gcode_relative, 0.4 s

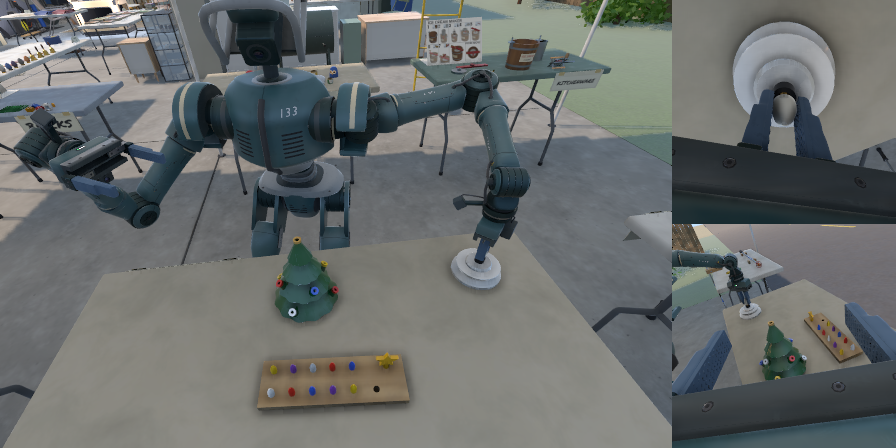R 400 -155 370, 12 98 -14, 99 -12 3, 110. L 241 556 77, 0 1 -100, -87 50 0, 21. Base. Camera 830 295 659, -74 -14 -66, -15 99 -4

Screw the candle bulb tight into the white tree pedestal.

T2 G91 G1 X0.0 Y0.0 Z0.0 A0.0 B0.0 C0.1 S70.4
